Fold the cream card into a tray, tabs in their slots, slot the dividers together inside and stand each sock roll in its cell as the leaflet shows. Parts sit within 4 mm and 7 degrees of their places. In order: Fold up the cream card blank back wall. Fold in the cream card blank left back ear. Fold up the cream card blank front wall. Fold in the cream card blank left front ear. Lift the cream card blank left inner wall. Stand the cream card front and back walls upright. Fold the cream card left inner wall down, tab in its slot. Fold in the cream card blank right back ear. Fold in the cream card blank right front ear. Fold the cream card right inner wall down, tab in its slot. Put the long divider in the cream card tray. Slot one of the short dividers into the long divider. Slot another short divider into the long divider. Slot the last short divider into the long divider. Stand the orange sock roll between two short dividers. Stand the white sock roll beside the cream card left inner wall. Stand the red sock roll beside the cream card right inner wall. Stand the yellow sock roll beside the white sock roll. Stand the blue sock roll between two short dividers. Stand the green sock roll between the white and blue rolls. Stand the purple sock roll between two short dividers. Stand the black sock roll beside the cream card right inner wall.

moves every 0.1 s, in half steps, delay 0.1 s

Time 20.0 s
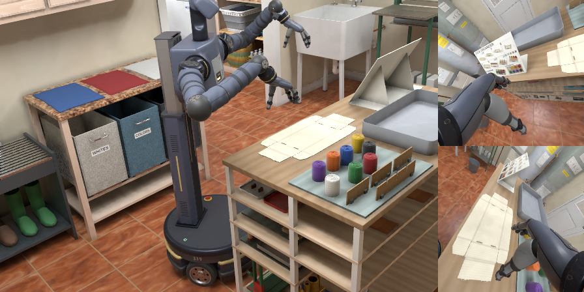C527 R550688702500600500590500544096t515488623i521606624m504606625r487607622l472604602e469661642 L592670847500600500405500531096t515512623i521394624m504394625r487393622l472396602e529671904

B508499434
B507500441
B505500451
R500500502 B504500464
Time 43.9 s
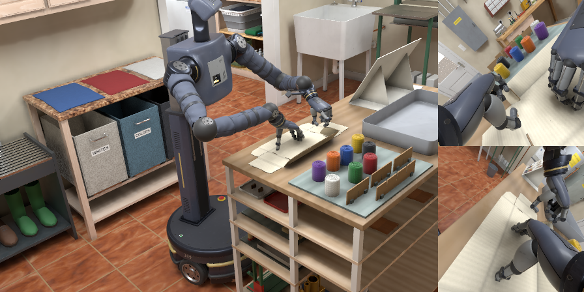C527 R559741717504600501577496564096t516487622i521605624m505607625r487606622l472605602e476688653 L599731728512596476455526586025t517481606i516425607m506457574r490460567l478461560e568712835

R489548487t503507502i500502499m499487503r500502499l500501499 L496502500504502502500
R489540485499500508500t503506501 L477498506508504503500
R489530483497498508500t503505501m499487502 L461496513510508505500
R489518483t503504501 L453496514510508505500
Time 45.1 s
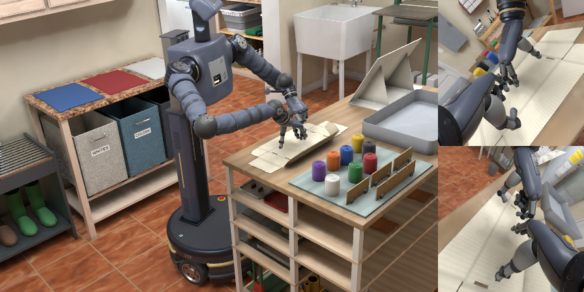C527 R563736709500600501576499565096t515486623i521603625m504605625r487608621l473602603e476684652 L570731734503599490466511593026t517481606i516425607m506457574r490460567l478461560e566714837

R518524479 L438514499504504502500
R509530491m500501500 L444512499504504500500
R502532498 L452512500504504500500
R500532500 L458510501
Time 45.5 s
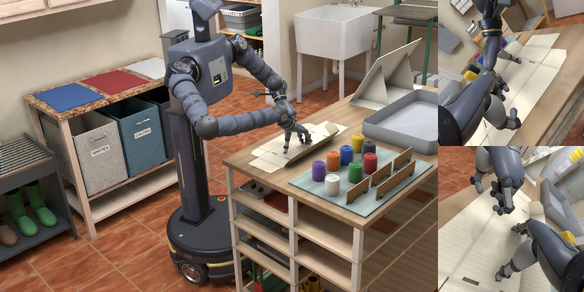C527 R566741705501600501576499565096t515486623i521603625m504608624r487608621l473602603e477686653 L557734734503600492469508595026t517481606i516425607m506457574r490460567l478461560e563718834

R498534500 L466508499502502502500
R496540500i500505498
R496544498i500506498m500502501
R496544498i501506497 L506504498
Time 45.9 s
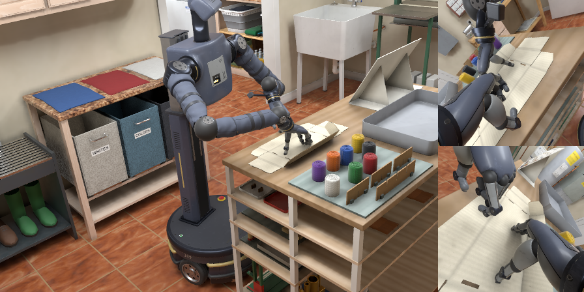C527 R566741705504600501576496564096t515484622i521604625m504606623r487608621l473602603e477687654 L551735734502600493470507595026t517481606i516425607m506457574r490460567l478461560e560720832

Rt501504501i501506497m500504502
Ri500502499
Rt501505501i500501499m499505502
Rt501506502
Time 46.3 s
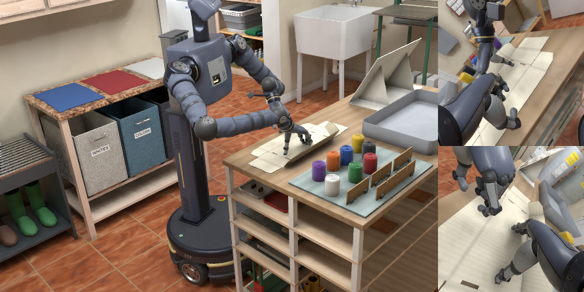C527 R566741705504600501576496564096t515483621i521605624m505606624r487608621l473603603e477687654 L551735734502600493470507595026t517481606i516425607m506457574r490460567l478461560e560720833

Rt501506501m499506501
Rt501507502 L508500499
Rm498506501
Rt501508502i500504498m498506501
Rt501508503i500505498
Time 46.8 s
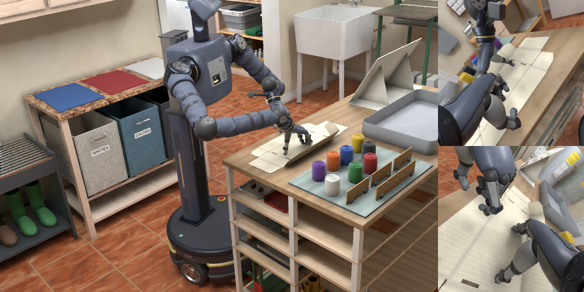C527 R566741705504600501576497565096t515484621i521604625m505607624r487608621l472603603e477687654 L551735734502600493470507595026t517481606i516425607m506457574r490460567l478461560e561720833

Rt501509503m498507501
Ri500504498 L506506497
R496546498t501509503i500503499 L504524496500502500500e499498510
Rt501510503m498508501 L504544496
L506550498
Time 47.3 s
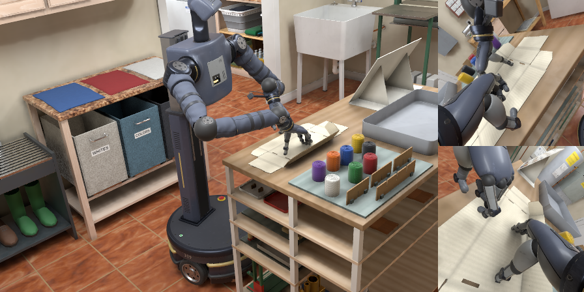C527 R566741705504600501576496565096t515485622i521606624m504607625r487608621l472603603e477687654 L551738734502600493471507595026t517481606i516425607m506457574r490460567l478461560e561720833

R498548500 L506544497
R496548502t501510503 L508534495
R494548503m498508500 L513522493
R494548503 L515512489
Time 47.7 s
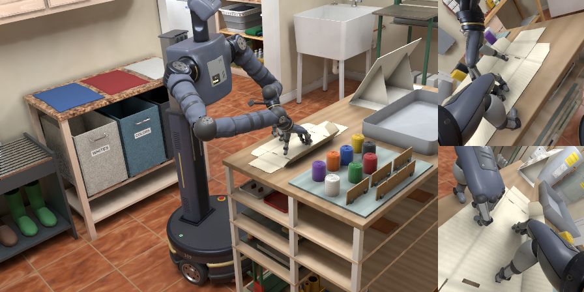C527 R566741705505600501576496565096t514485622i521608623m504607625r487608621l472603603e477687653 L551745734502600493471507595026t517481606i516425607m506457574r490460567l478461560e558721836

R494548505m499509499 L519510486t499500500
R492548505t504510503e504508504 L521510488
R491548507 L521510492498500500500
Rt507510503m502507500 L521510490
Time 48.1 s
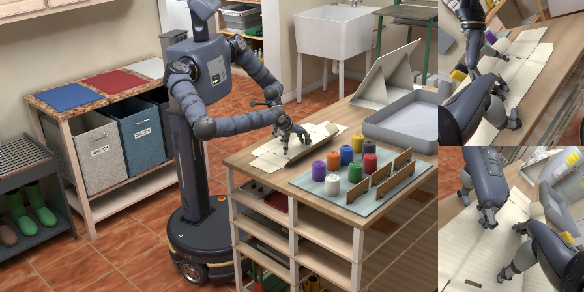C527 R565741706504600500576497564096t510485622i521608623m501613624r487608621l472603603e477687653 L553745732502600493471507595027t519483607i516425607m506457574r490460567l478461560e559721835

Rt509511504m502503501 L523510490t496498500
Rt510511504m503501501 L523508490498500500500
Rt511511504m504500501 L523506492t494496499
Rt512511504m504498501 L521504494t492495499
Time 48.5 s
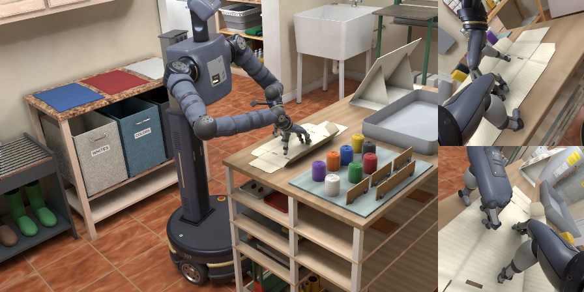C527 R565741706504600500576497564096t510486622i521608623m501614624r487608621l472604603e477687653 L553745732502600493471508595029t522485607i516425607m506457574r490460567l478461560e559721834

Rt513511504m505497501 L519502493t491494498
Rt514512503m505496501 L519498493496500498500t489493498
Rm505495502 L519494493t489492497
Rt514512503i500499500m505494502 L519490491494500498500t489491496
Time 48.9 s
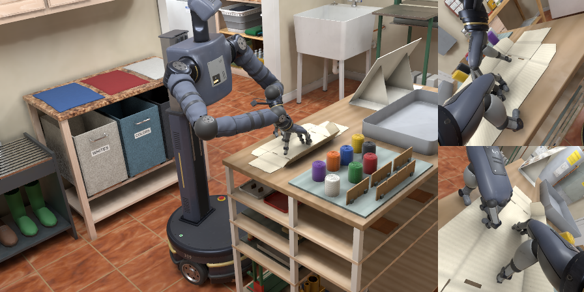C527 R566741706504600499577498564096t512485622i521608623m502614623r487608621l472604603e477687653 L554744732502600491471509595029t519485608i516425607m506457574r490460567l478461560e559721835

Rm505493503 L517486491492500497500
Rt514513504m506491503 L517482491490500497500t492491495
Rm506490503 L519480490490500495500t492490494
Rt515514504i501499500m506489503 L521478486490500495500
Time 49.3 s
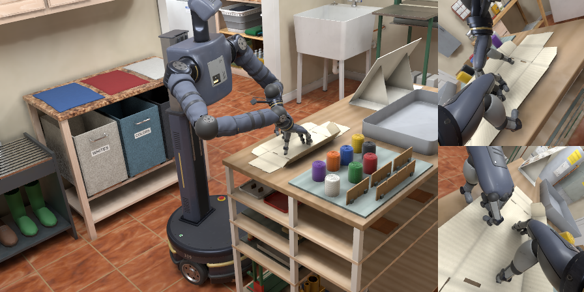C527 R566741706504600499577498564096t513485622i521607623m502614623r487608621l472604602e478686653 L554742732503599487470514595028t518484608i516425607m506457574r490460567l478461560e559720837

Rm507488503 L521476484490500495500t492490493
Rt512515504m505487504 L513482487492502497500t502501500
Rt507512503i500501499m503491502 L511480489492502497500t505506503
Rt500510503i499499500m500494501 L511480489t505507504
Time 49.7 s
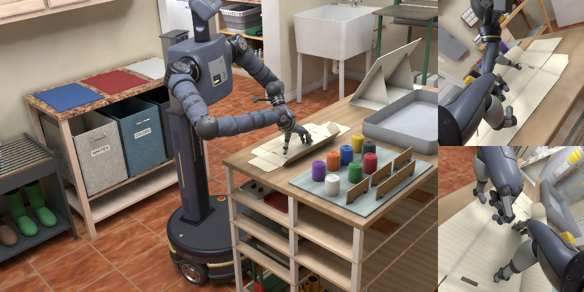C527 R566741706503600500576498564096t517484622i522607623m505613623r487608621l472604602e478686653 L557737729506598480471521593020t512476603i516425607m506457574r490460567l478461560e560720837

Rt499514503i499496501m499493501 L513482487
Rt499520505i499493503m500492502 L513488487
Rt501529505i500489503m501489503 L511494491t501500500
R490544497t502532505i500488503 L502498506
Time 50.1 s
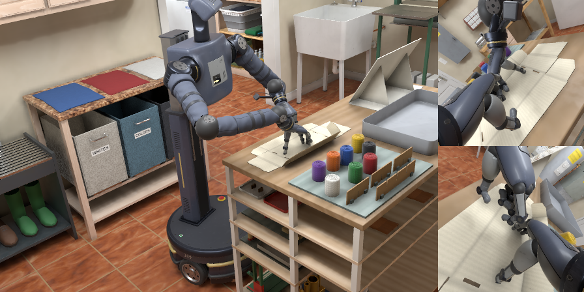C527 R566741707503600500577498564096t513484621i520606624m502613622r487608621l472604602e478686653 L559733727507597479472522593026t516482606i516425607m506457574r490460567l478461560e561719835

R492544495t502530505 L494504522
R495544494t502528505i500490503m502489503 L493516536506496502500
R497546494t502526505 L497528542512492505500
R499546492t501524504i500492502m502490502 L501536538512488505500
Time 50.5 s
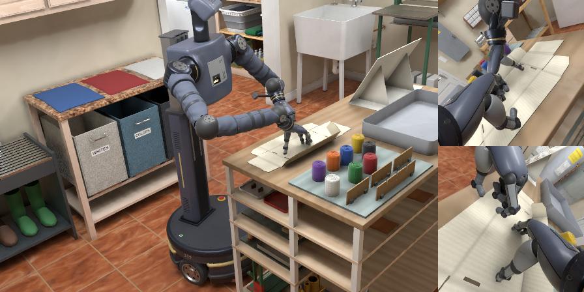C527 R566741706502600500577498564096t514486622i521605624m503613622r487608621l472604602e478686653 L557735734506598483469518593025t516481606i516425607m506457574r490460567l478461560e560718840

R499546492t501522504i500493501m501491502 L506534529506488502500
Rt500517504i500495502m501491503 L505524514502492502500
R497546492t500513504i499497502m500493503 L506512502
Rt499510503i499499501
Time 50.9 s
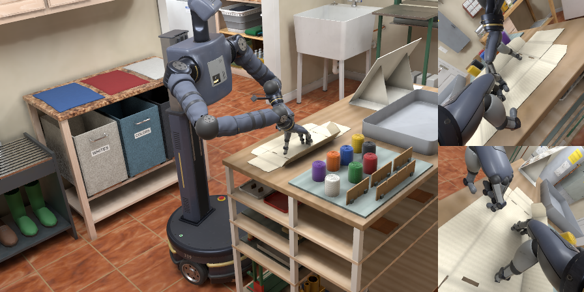C527 R566741706502600500576498565096t516485622i522604625m504612622r487608621l472604602e478686654 L557739739506599485463516591025t516481606i516425607m506457574r490460567l478461560e557719844

Rt499508502m500494502 L506504497
Rt499506502i499502499m500495502 L504504496
Rt499505502m500496502 L497504490506506500500
R495548492 L489506483510514503500
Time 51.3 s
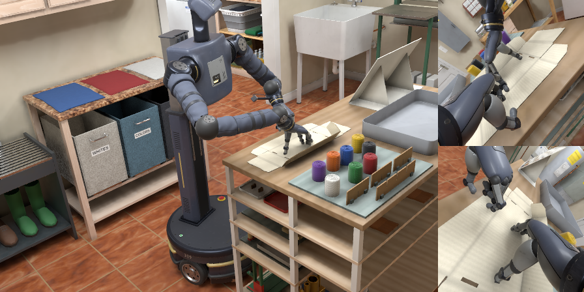C527 R566741706503600501576497565096t516484622i521603625m504611623r487608621l472604602e478687654 L557740739506599485463516592025t516481606i516425607m506457574r490460567l478461560e557719844

Rt499505502i500504499 L484508479512518505500
L486510479512518505500
R493548493 L491520483508512503500
R490548495t499504502 L501532492
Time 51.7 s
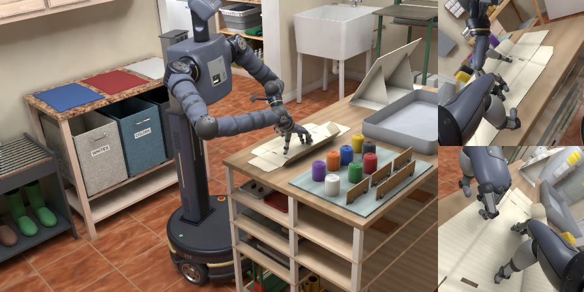C527 R567741706503600501576497565096t516483621i522604625m504611623r487608621l472604602e478687654 L553741735502600493475508596025t516481606i516425607m506457574r490460567l478461560e560719838

R488548497 L504532494
R488548499 L509522493
R488548499 L513512487
R486548499t501507502 L517510483
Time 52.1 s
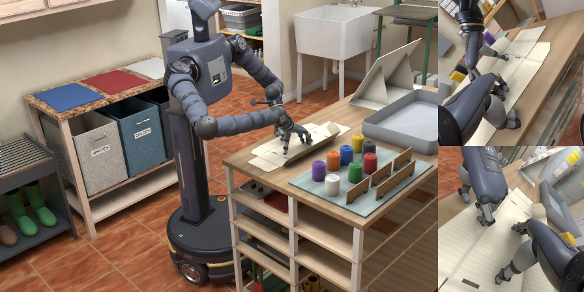C527 R566741707504600500577497564096t513483621i521606624m503610623r487608621l472604602e478687654 L553745734502600493475507597025t517481606i516425607m506457574r490460567l478461560e559720837

R488548499t502509503i500498500m501496502 L519510484
Rt502510503i500498501 L521510486i500500501
Rt503513504i500496501m502495502 L521510484498500500500
Rt503517505i500494502m503493503 L523510484496500500500t496497500
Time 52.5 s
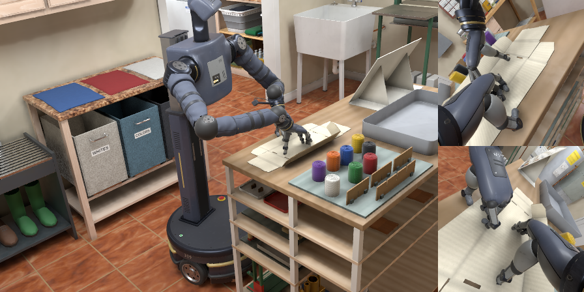C527 R566741707504600500577497564096t512483621i521606624m501611623r487608621l472604602e477687653 L555745733502600494475506597028t520484607i516425608m506457574r490460567l478461560e560719836

L523510486
Rt504518505 L521508488t493494499
Rt504517505 L519506490t492493498
Rt504515504i500496501m503493502 L519504490t490492498
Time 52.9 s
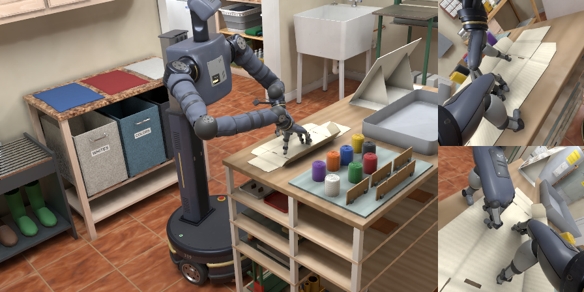C527 R566741707504600500577497564096t511484621i520605624m501611623r487608621l472604602e477687654 L555744733502600493475507597030t522486608i516425608m506457574r490460567l478461560e561719836

Rt504514504 L519500490496498498500t489491497
Ri500497501 L519496488t489490496
L519492488494500498500t489490496
Rt503516505i501495502 L517486487492502497500t491490495
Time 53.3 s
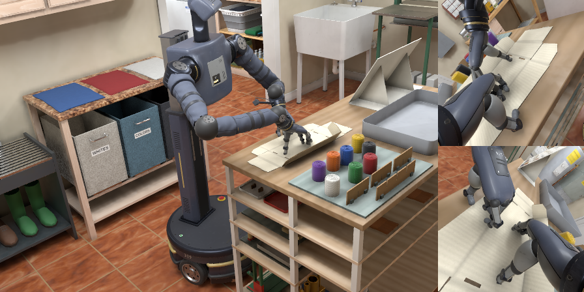C527 R566741706504600499577498564096t512484621i520605624m500611622r487608621l472604602e478687653 L556744732502600492474509596029t518485608i516425608m506457574r490460567l478461560e560719836

L517482487490500497500t491489494
Ri501496501 L519480486488500497500
Rt503512504i501497501 L521478484488500495500t492489493
Rt504509503i502499500m504494502 L522478482490500495500
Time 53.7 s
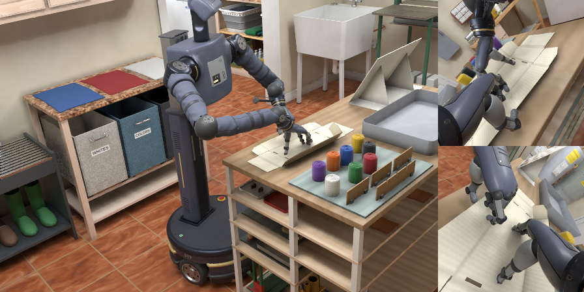C527 R566741706504600499577497563096t511485621i518604625m500611622r487608621l472604602e477687653 L556741732503599485475515596027t516483608i516425608m506457574r490460567l478461560e560719838

Rt505508503i503501500m504495503 L522476478490500497500t494490493
Rt505506502m504496502 L524474476490502497500t495491493
Rt505506502i503502499 L516482481t502502501
Rt505505502i502502499 L513484487498500500500t505507504
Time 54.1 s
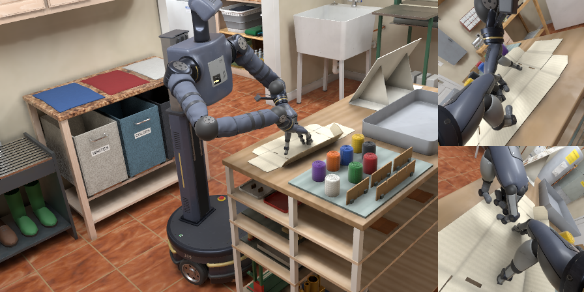C527 R566741706504600500577497563096t511484621i519604625m501611623r487608621l472604602e477687653 L560736728506598479476522595017t511473601i516425608m506457574r490460567l478461560e561718838

R486548501 L511488489t505508505
R488548499i502503499 L511492491
R490548497t504505502m503497502 L502498506
R490548495t504505502 L494504526e500490530
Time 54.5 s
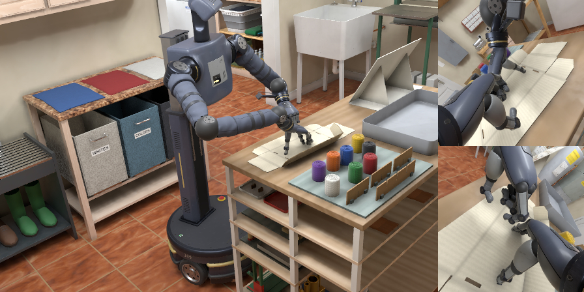C527 R567741706504600500577497564096t511483621i519603625m501610623r487608621l472604602e478687653 L561733727506597478475522594025t516481606i516425608m506457574r490460567l478461560e563718835

R491548493 L493516540508496503500
R493548493 L498528544514492505500
R493548493 L501534538512490505500
L506536529506488502500
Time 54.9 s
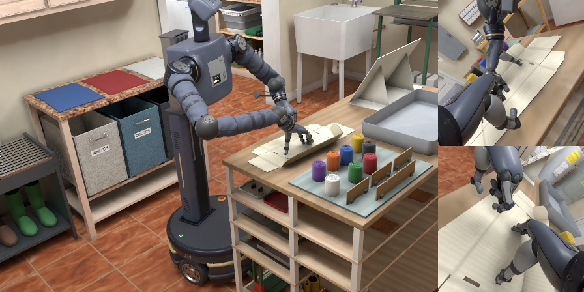C527 R567741706504600500577497564096t513483621i520604625m503610623r487608621l472604602e478687654 L559736736505599484471517594025t516481607i516425608m506457574r490460567l478461560e562716842

L507524515
hold
hold
hold
hold
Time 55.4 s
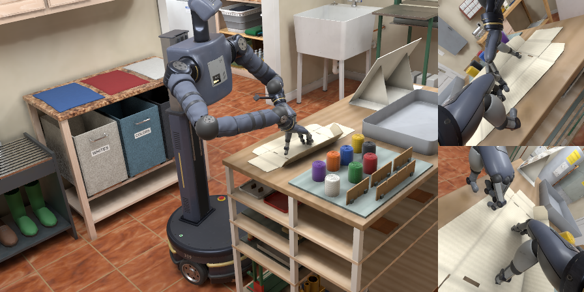C527 R567741706503600500577497564096t514483621i520604625m503610623r487608621l472604602e478687654 L559740739505599486467515593025t516481607i516425608m506457574r490460567l478461560e560716846

hold
L502504496
hold
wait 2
R490550495 L497504486506506502500
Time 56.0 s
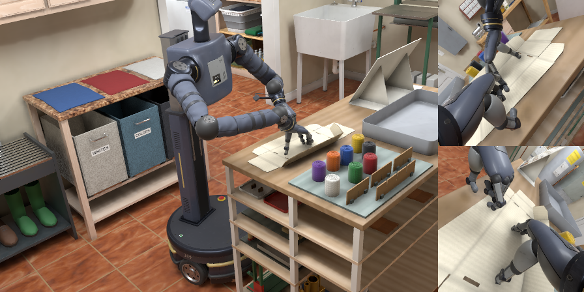C527 R567741706503600500577497564096t514483621i520604625m503610623r487608621l472604602e478687654 L559740739505599486467515593025t516481607i516425608m506457574r490460567l478461560e559716846

L492506475510514503500
R490552495 L488508469512520503500
L490510471510518503500
R488552497 L495520482506512502500
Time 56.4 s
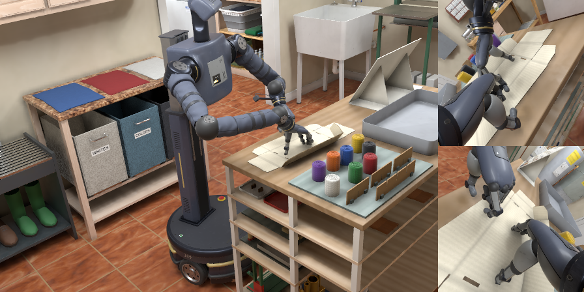C527 R567741706504600500577497564096t514483621i521604625m503610623r487608621l472604602e478687654 L556740735503600492477509597025t516481607i516425608m506457574r490460567l478461560e562717840

R486552499 L503532492
R486552501 L506532495502500502500
R484552503 L509522493
R484552503 L511512487i500499500
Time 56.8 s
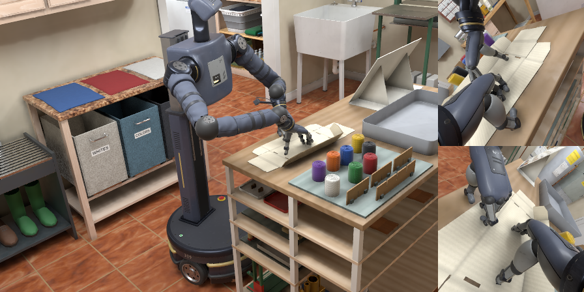C527 R567741706504600500577497564096t512483621i520604625m502610623r487608621l472604602e478687654 L556745734502600493480507598025t516481606i517426607m506457574r490460567l478461560e562717838

R484552505 L515510483
L515510485500500500500
L515510491498500500500i499498501
L517510489496500500500
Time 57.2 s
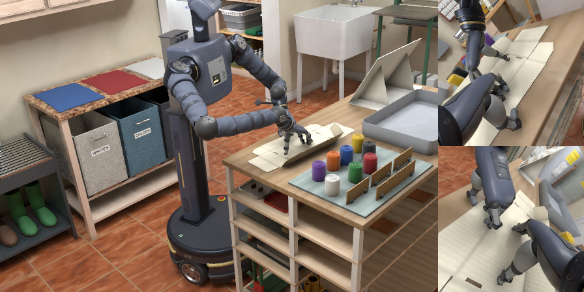C527 R566741706504600499577497563096t510483621i519605624m500610623r487608621l472604602e477687654 L557745732502600493480507598027t518483607i517425607m506457574r490460567l478461560e563718836

L519510488i500501500
L519508490t496497499
L517506491t495496499i500501500
L517504491t494495499
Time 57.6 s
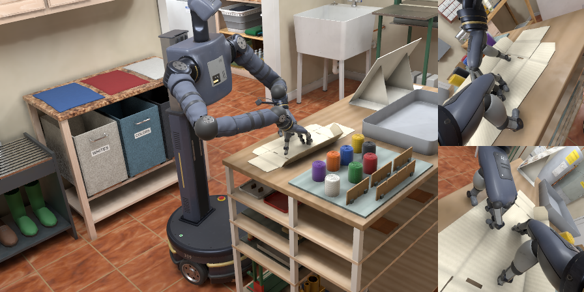C527 R566741706504600499577497563096t509483620i519605624m500610623r487608621l472604602e477687654 L558745732502600492480508598029t521485607i516425608m506457574r490460567l478461560e563717836

L515502491
L515498491496500500500t493494498
L515494491t492493498
L515490491494500498500t491492497
L517486489492500497500t491492496
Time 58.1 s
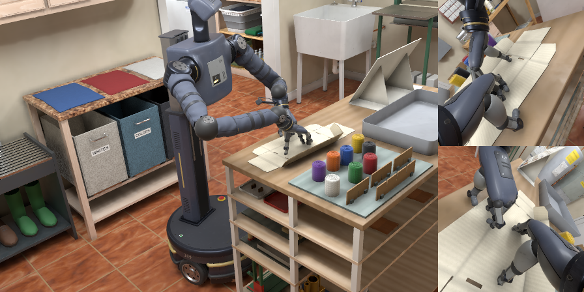C527 R566741706504600499577497563096t509483620i519605624m500610623r487608621l472604602e477687654 L558744732501600491480509598029t521485608i516425608m506457574r490460567l478461560e563717837

L517484489490500497500t491491496
Rt506506503 L519482488490500497500t490490495
Ri502501500m504497502 L521480486490500497500t489490494
L524478482488500497500
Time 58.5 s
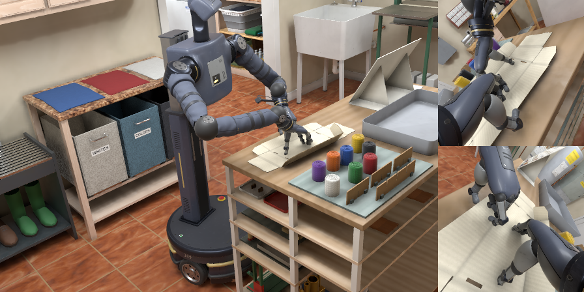C527 R566741706504600499577497563096t509483621i519605624m500610623r487608621l472604602e477687654 L558741732502599486480514597029t520485608i516425608m506457574r490460567l478461560e562717839

Rt506505502 L524476480488500497500t490490493
L526476476490500497500
Rt507505502i501500500 L526478474t492491493
Rt507507503i501499500 L526486472t493492494
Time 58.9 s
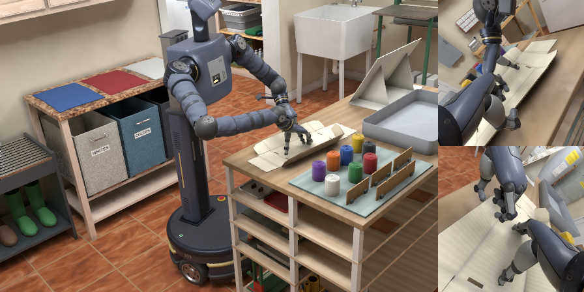C527 R566742706505600499577497563096t508483620i520607624m499611622r487608621l472604602e477687654 L559736730504598479480521596025t516481606i516425608m506457574r490460567l478461560e563716839

R488550499t507511504i501497501m505495502 L522492476t496496497
R490550497t507515505i501495502m505493503 L519496484t497499498
R490550495t506519506i501493502m504492503 L512500501t497501500
R491550493t506521506i500492502 L505504516t497502500
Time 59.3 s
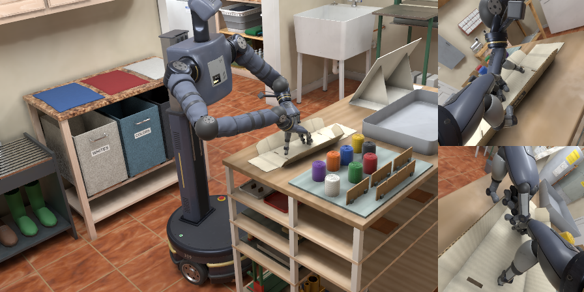C527 R567741706504600499577497564096t510482620i521606624m501611622r487608621l472604602e478687654 L562733727504598478480522595019t511475602i516425608m506457574r490460567l478461560e565715837

R493550493t505519506i500493502 L503516532508496501500t498503501
R493550491i500494502 L507526541514492503500t500503501
Rt504518505i500495502 L509532537512490503500t501504501
Rt503516505m502492503 L508534529506488502500t506504502
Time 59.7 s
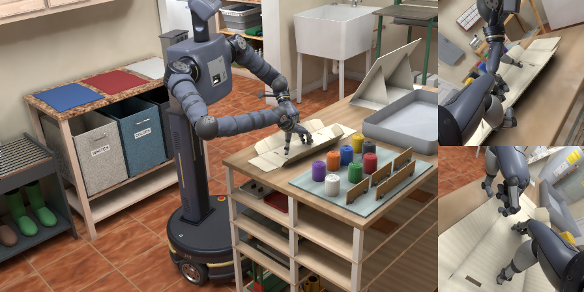C527 R567741706504600500577497564096t512484621i521605624m502612622r487608621l472604602e478687654 L562736735504599484477517596022t510478604i516425608m506457574r490460567l478461560e563714843

Rt503513504i499497501m502493503 L507522515
Rt503510503i499498500 L506510502500496500500
Rt503508503i499499500m502494502 Lt502501501
Rt503507503i499500500m502495502
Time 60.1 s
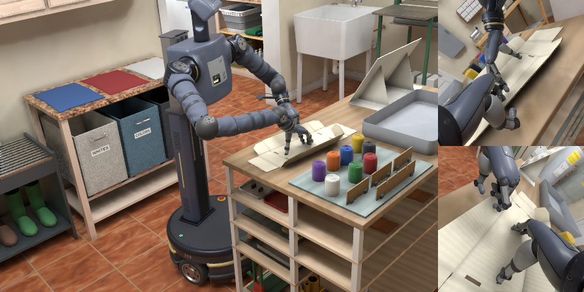C527 R567741706504600500576497564096t512483621i522605625m502612623r487608621l472604602e478687654 L562740738505599485472516595025t515481606i516425608m506457574r490460567l478461560e561715846

Rt503506502i500502499 L506506497
Rm502496502 L517518493502498502500
Rt503506502 L527530492504494502500
Rt503506502 L529526490504492502500
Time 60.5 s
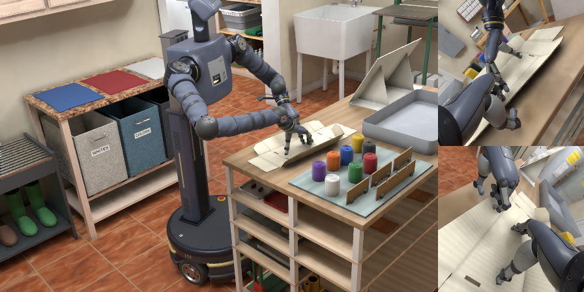C527 R567741706504600500576497564096t512482621i522604625m502611623r487608621l472604602e478687654 L563741738505599485471515594025t516481606i516425608m506457574r490460567l478461560e561715846

Rt503506502 L525516490502492500500
L523510488502492500500
Ri499502499 L523506486502494504500
L525496488493500509500
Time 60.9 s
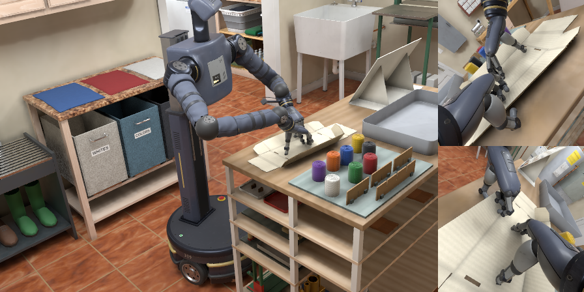C527 R567741706504600500576497564096t512482621i522604625m502611623r487608621l472604602e478687654 L568744736505599487466514593025t516481606i516425608m506457574r490460567l478461560e561716843

Rt503507502 L525486494483506515500
L524474498473506512500
L526466496471504508500
Rt502507503i499501500 L529466490477504510500
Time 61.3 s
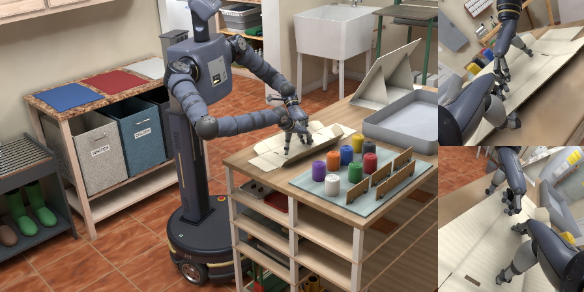C527 R567741706503600500576497565096t513483621i522605625m502612622r487608621l472604602e478687654 L572741735497597476466521592026t517482607i516425608m506457574r490460567l478461560e562714847

Rt502508503 L533470485487506515500t499499499
L538476479497504516500
L540480475501504512500
L543486469503502508500t496498498
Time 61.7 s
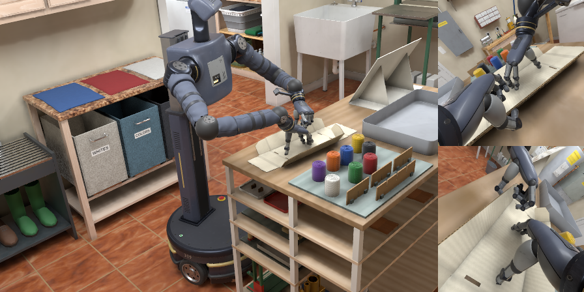C527 R567741706504600500576497564096t512483621i522606624m502612622r487608621l472604602e478687654 L577734732487593466467528590027t519483607i516425608m506457574r490460567l478461560e567709847

Rt503509503i499499500m502494502 L543492467508502505500t496497498
Rt503510503i499498500 L543500467512500505500
L543508467514500505500t495496498
Rt503514504i499496501m502493503 L538514471516500505500
